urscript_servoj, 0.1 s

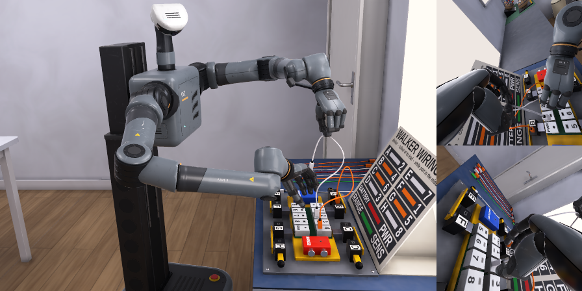R joints 14 71 -27 98 -59 42 87, 547 -225 108, 43 18 -88, 15 95 27, 41, tips 17 13 125, 26 70 124, 6 70 125, -15 70 121. L joints 92 29 -69 84 85 -59 17, 606 -151 271, 0 0 -100, -53 85 0, 0, tips 17 -38 107, 24 -50 109, 6 -45 63, -14 -43 56. Torso joints 557. Base. Camera 612 -1357 623, -26 92 -30, 96 26 -5
servoj([0.2403, 1.2462, -0.4733, 1.7071, -1.0246, 0.7325, 1.5138]) # right
rq_move(146) # right
set_thumb([0.017, 0.013, 0.125]) # right
set_index([0.026, 0.070, 0.124]) # right
set_middle([0.006, 0.070, 0.125]) # right
set_ring([-0.015, 0.070, 0.121]) # right
servoj([1.5997, 0.5147, -1.2067, 1.4606, 1.4770, -1.0326, 0.2968]) # left
rq_move(255) # left
set_thumb([0.017, -0.038, 0.107]) # left
set_index([0.024, -0.050, 0.109]) # left
set_middle([0.006, -0.045, 0.063]) # left
set_ring([-0.014, -0.043, 0.056]) # left
set_torso([0.557])
set_base([0.000, 0.000, 0.0000])

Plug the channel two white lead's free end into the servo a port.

servoj([0.3328, 1.3916, -0.5155, 1.8691, -1.1539, 0.7067, 1.6845]) # right
rq_move(174) # right
set_thumb([0.016, 0.023, 0.124]) # right
set_middle([0.006, 0.071, 0.125]) # right
set_ring([-0.014, 0.071, 0.121]) # right
servoj([1.6193, 0.4984, -1.1937, 1.4322, 1.4912, -1.0497, 0.2875]) # left
rq_move(254) # left
set_thumb([0.019, -0.049, 0.102]) # left
set_index([0.023, -0.040, 0.102]) # left
set_ring([-0.013, -0.043, 0.056]) # left
set_base([0.000, 0.000, 0.0002])
